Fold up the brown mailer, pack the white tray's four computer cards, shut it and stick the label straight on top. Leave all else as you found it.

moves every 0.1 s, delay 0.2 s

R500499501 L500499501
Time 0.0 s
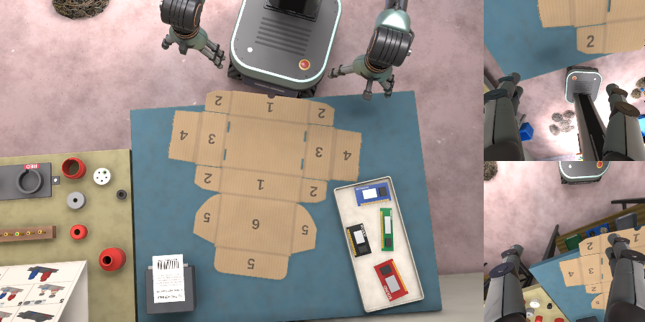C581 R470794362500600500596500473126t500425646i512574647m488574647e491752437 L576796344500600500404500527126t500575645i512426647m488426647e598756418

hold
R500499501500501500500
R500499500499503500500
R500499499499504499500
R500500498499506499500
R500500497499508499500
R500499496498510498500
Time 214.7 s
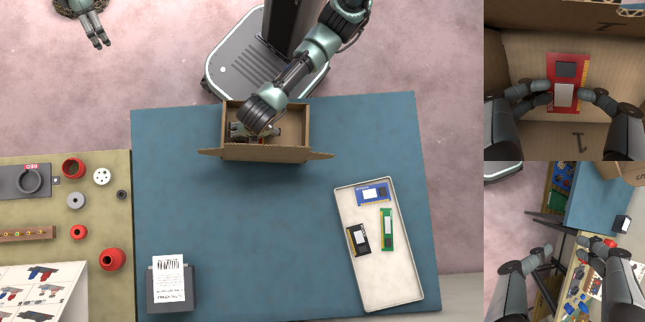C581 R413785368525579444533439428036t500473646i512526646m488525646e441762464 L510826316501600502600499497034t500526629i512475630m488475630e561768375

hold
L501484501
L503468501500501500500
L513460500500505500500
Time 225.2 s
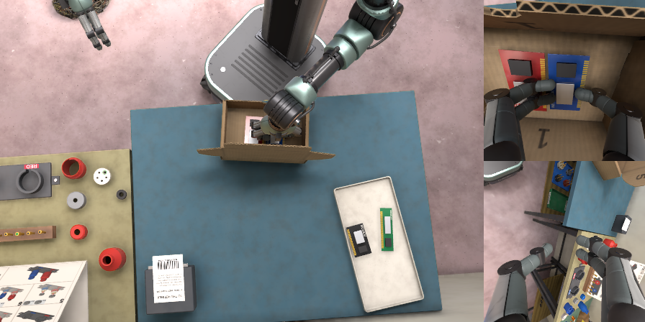C581 R413785368525579444533439428036t500473646i512526646m488525646e441762464 L524826316498600495600502496029t500524629i512479630m488478631e579766377

L500483500
L501468501i500499500
L507457501
L516455501500499500500
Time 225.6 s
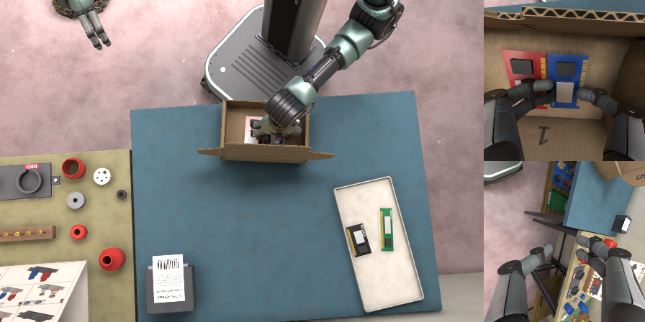C581 R413785368525579444533439428036t500473646i512526646m488525646e441762464 L524822316498600495600502496031t500525629i512477630m488476631e580766376

L528467501500498500500
L538481500500497500500
L541491500501497500500
L538495500501497500500
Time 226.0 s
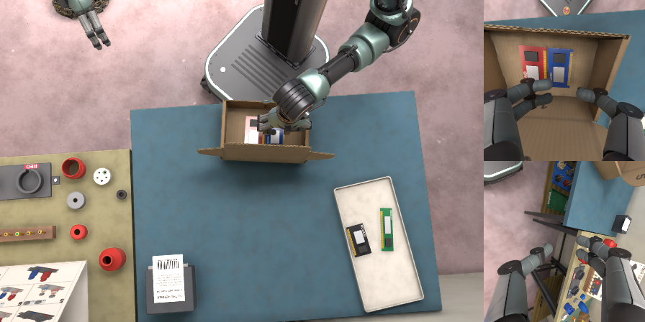C581 R413785368525579444533439428036t500473646i512526646m488525646e441762464 L534806316498600495600502499032t500525629i512476631m488476631e598759366

L534498500
L531500499501498500500
L529502499501498500500
L526505498500497500500
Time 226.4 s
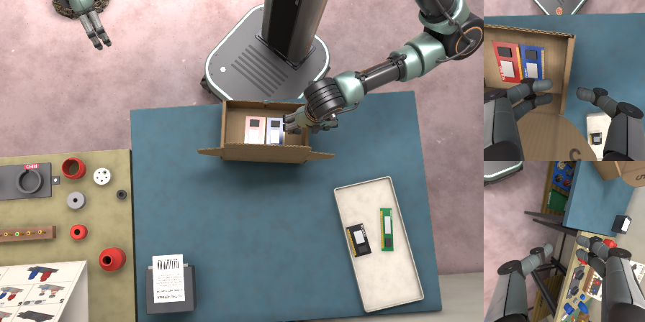C581 R413785368525579444533439428036t500473646i512526646m488525646e441762463 L548805316498600496600502502032t500525629i512476631m488476631e621735350

L525506498
L525508497500498500500
L528518496501498500500
L531527491501497500500
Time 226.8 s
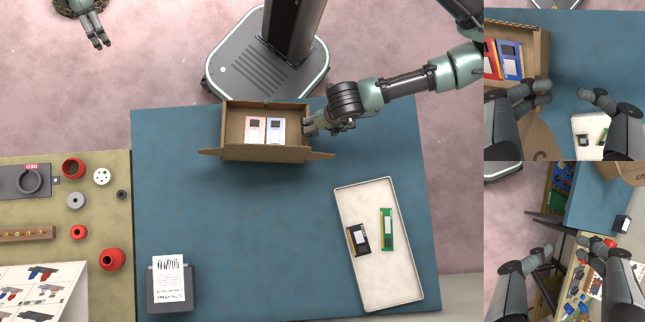C581 R413785368525579444533439428036t500473646i512526646m488525646e441762463 L559808315498600496600502506032t500525629i512476631m488476631e626709332

L532526479501496500500
L529518466500496499500
L523510453500496499500
L517504447500496500500
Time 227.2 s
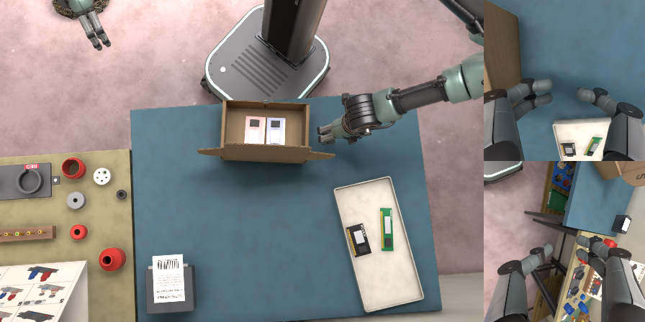C581 R413785368525579444533439428036t500473646i512526646m488525646e441762464 L571818307499600497599501511032t500525629i512476631m488476631e626707332

L512500445500496500500
L508499446500496499500
L505499447500496499500
L504499448500496500500
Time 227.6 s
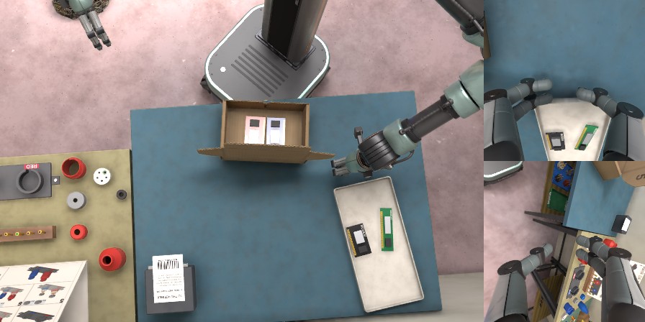C581 R413785368525579445533439428036t500473646i512526646m488525646e441762463 L577819284500600498599501517032t500525629i512476631m488476631e623719334

L504499446500496500500
L504499445500496499500
L504499446500496499500
L504498450499496499500
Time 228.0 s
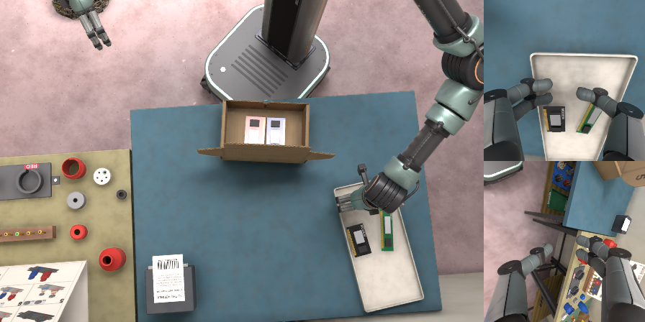C581 R414785368525579444534439428036t500473646i512526646m488525646e441762464 L579820261499600500597501523032t500525629i512476631m488476631e610735331

L503498468
L501498489
L502498500
L502498502499500499500
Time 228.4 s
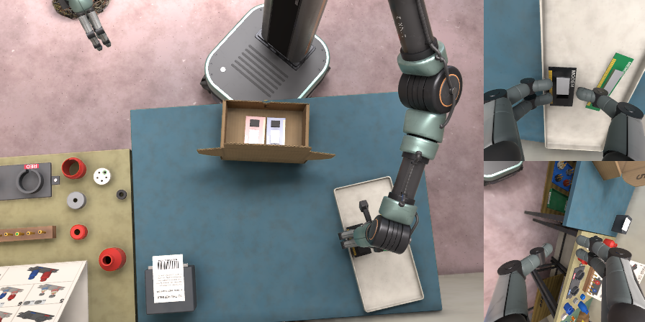C581 R413785367525579445533439428036t500473646i512526646m488525646e441762464 L580820247499600500597501526032t500525629i512476631m488476631e596739323

hold
L500500500t500499500
L500506499500499501500i500501500m500501500
L501512498
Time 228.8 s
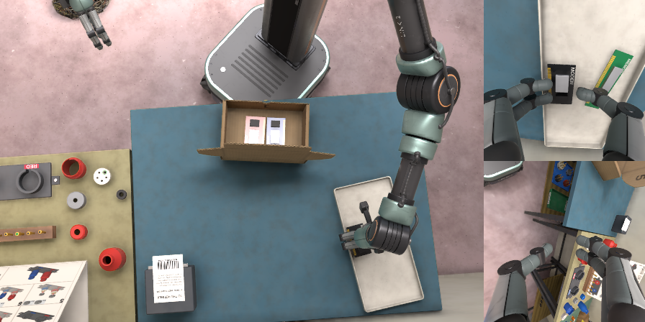C581 R414785368525579444534439428036t500473646i512526646m488525646e441762464 L580819248500600499597500526032t500525629i512476631m488476631e596739323

L503513500500499501500
L504509501
L505506503
L504505502500500500500
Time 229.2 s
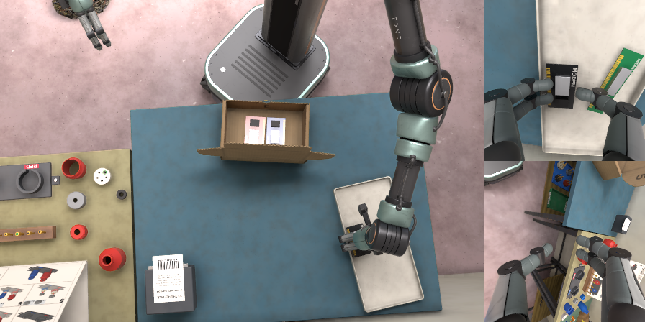C581 R413785368525579444533439428036t500473646i512526646m488525646e441762464 L581825247499600499596501527030t500524629i512477630m488477631e593740322

L502503502
hold
hold
hold
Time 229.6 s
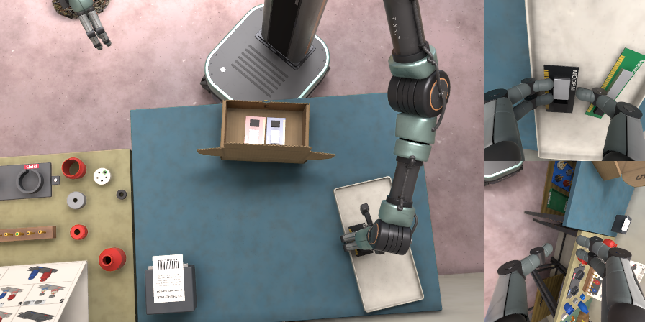C581 R413785368525579444533439428036t500473646i512526646m488525646e441762464 L582826247498600499596502527030t500524629i512477630m488477630e592740322

Lt500496500i500504500m500505500
hold
Lt500496500i500504500m500505500
Lt500497500i500504500m500505500
Lt500497500i500504500m500505500
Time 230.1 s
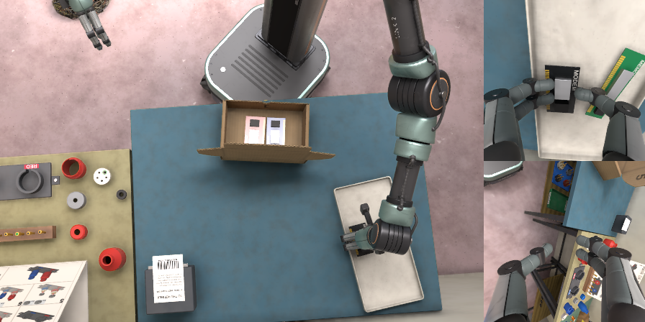C581 R413785368525579444533439428036t500473646i512526646m488525646e441762464 L582826247498600499596502527023t500521629i512480630m488480631e592740322

Lt500497500i500504500m500505500
L503501502t500497500i500504500m500505499
Lt500501500i500500501m500501499
Lt500499499i500501500m500502499
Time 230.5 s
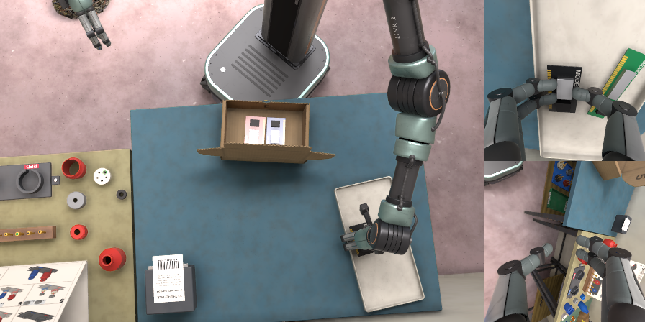C581 R413785368525579444533439428036t500473646i512526646m488525646e441762464 L582826247498600499596502527018t500518630i512483631m488483631e592740322

Lt500498498i500502498
hold
Lt500497499i500503499m500504499
hold
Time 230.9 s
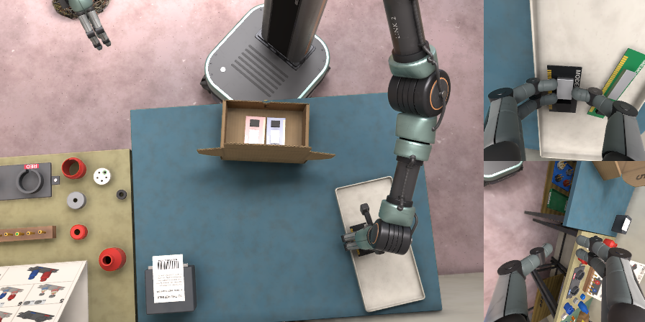C581 R413785368525579444533439428036t500473646i512526646m488525646e441762464 L582826247498600499596502527017t500518629i512483630m488483631e592740322

hold
L501493502
L501485504
L500480513500501500500i500503499
L498481527500502500500t500496498
L495487543499504500500i500504499m500504498
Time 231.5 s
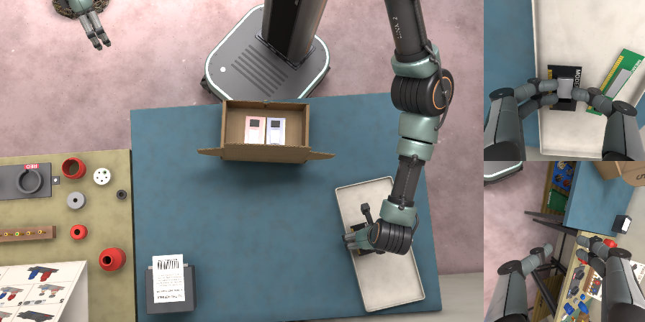C581 R413785368525579445533439428036t500473646i512526646m488525646e441762464 L582821248499600499596501527016t500518629i512484630m488484631e598739324

L493494553499505500500t500495498
L493499557500506500500m500505498
L492500557500505501500
L492500556499505501500
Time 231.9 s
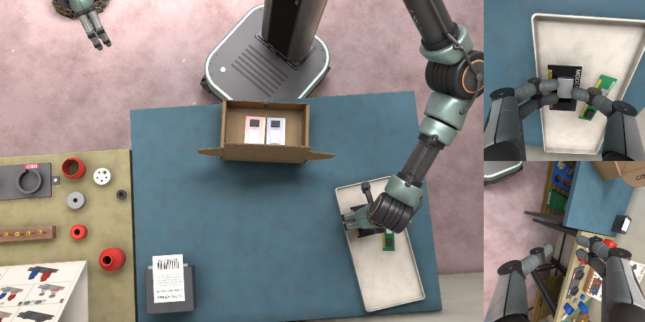C581 R414785368525579444534439428036t500473646i512526646m488525646e441762464 L580818265499600498598501521016t500518630i512485630m488485631e616729333

L492499556499505500500
L491499555500506500500
L488498554500505501500
L485497552500505501500
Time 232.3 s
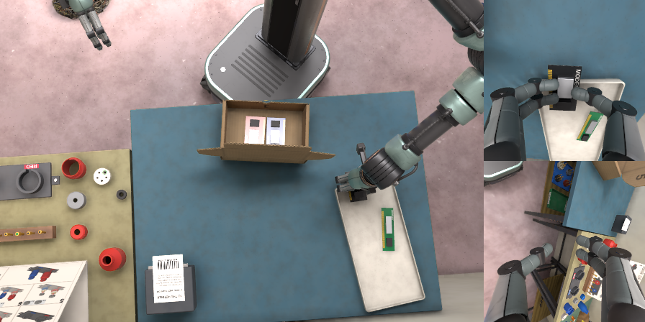C581 R413785368525579444533439428036t500473646i512526646m488525646e441762464 L576819288499600497599501514016t500518630i512485630m488485631e625712332

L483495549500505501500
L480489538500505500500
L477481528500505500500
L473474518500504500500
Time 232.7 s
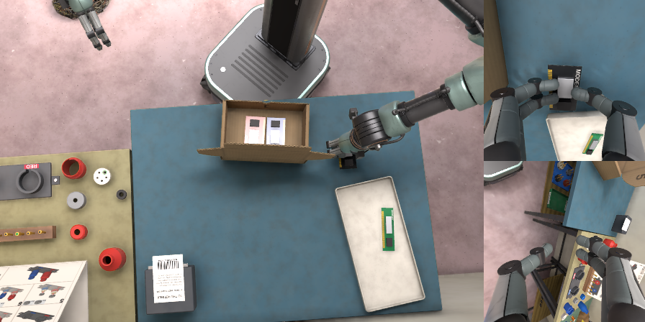C581 R413785368525579444533439428036t500473646i512526646m488525646e441762464 L570818308498600496600502506016t500518630i512485630m488485631e626706332

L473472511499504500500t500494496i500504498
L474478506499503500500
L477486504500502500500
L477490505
